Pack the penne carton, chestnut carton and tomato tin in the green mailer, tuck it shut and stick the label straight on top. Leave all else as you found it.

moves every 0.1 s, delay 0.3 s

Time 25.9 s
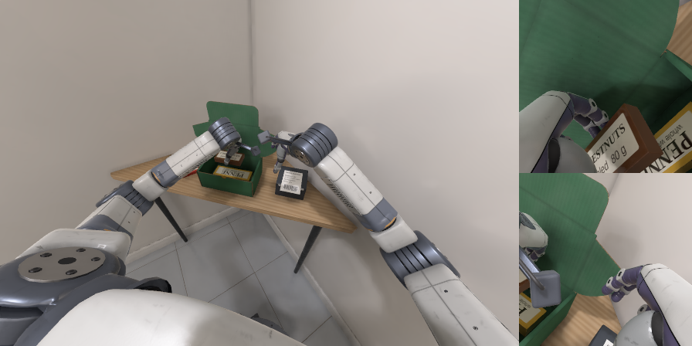C545 R518596358475594523503477597084t515497624i523596625m507596625r490540566l478539559e586599278 L473616383468594513474504404053t515489624i524421625m506421625r490457556l478458551e415599313 E522545

L500523500
L500532500
L500535500
L500533500
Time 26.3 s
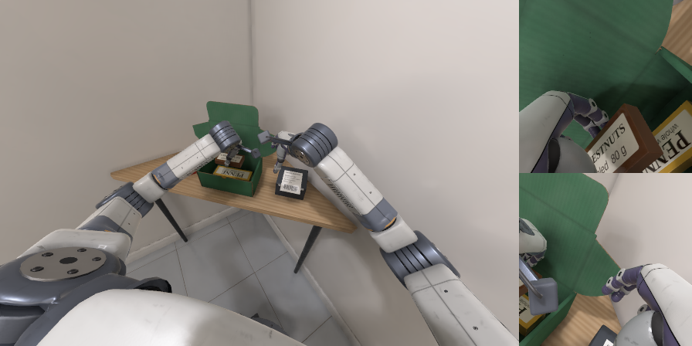C545 R518596358475594523503477597084t515497624i523596625m507596625r490540566l478539559e586599278 L473620383468594513474504404053t515489624i524421625m506421625r490457556l478458551e415600313 E522545

L501526500
L501519500
L500511500
L500506500
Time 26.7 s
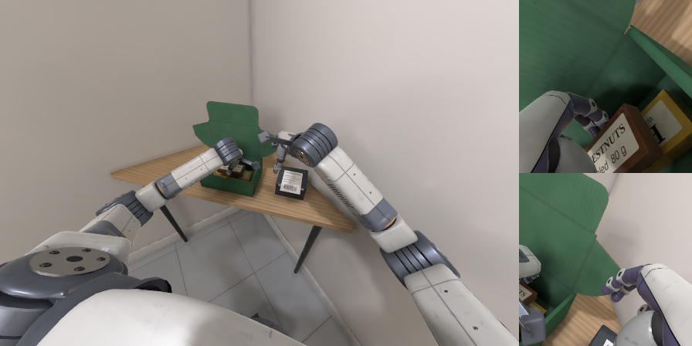C545 R518596358475594523503477597084t515497624i523596625m507596625r490540566l478539559e586599278 L473634383468594513474504404053t515489624i524421625m506421625r490457556l478458551e414605309 E522545

hold
hold
hold
Lt501490499i499505499m500505499
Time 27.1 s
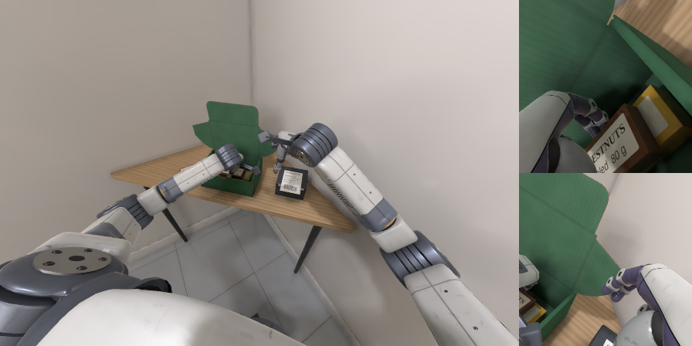C545 R518596358475594523503477597084t515497624i523596625m507596625r490540566l478539559e586599278 L474638384468594513474504404053t515489624i524421625m506421625r490457556l478458551e415606307 E522545

L500499500t501500500i501500500m500501500
L500492500t500502500i500498500m500498500
L499482500t500504500i500496500m500496500
L498467500500499499500t499509500i500488500m500488500r500501502l500501501
L494457500500498498500t500514500i500485500m500484500r500503503l501503503e496485509
L483454499501494495500t500510500m500488500r500501505l500502505e487482505
L469460499501489491500t500504500r500501503
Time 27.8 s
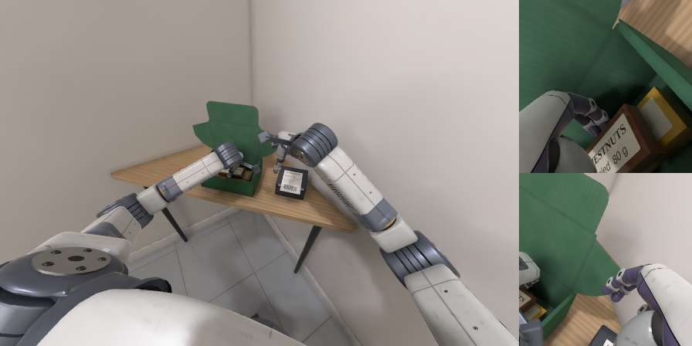C545 R518596358475594523503477597084t515497624i523596625m507596625r490540566l478539559e586599278 L474636383468594513474504404057t515491624i524419625m506419626r490457556l478458551e415606308 E522545

L453472500502484485500r500499505l500500502
L441485503503480481500t500499500r500501505l501500502
L435499506503478480500r500501505
L435509510502478480500
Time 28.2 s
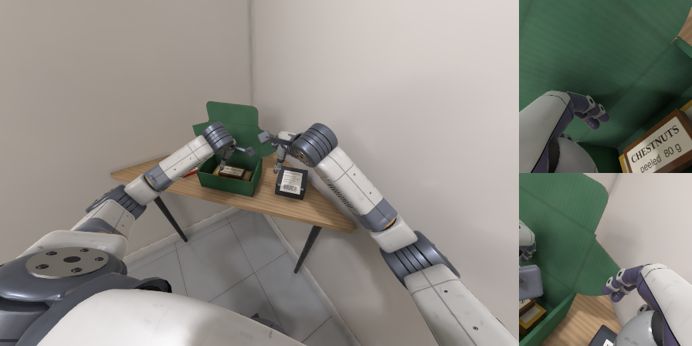C545 R518596358475594523503477597084t515497624i523596625m507596625r490540566l478539559e586599278 L469619383472595512480507402084t515504624i524404625m506404626r490459560l478461555e409599309 E522545

L437517512503478480500l500500502
L439523513503478480500
L443527511503479481500l500500502
L448528510503480483500
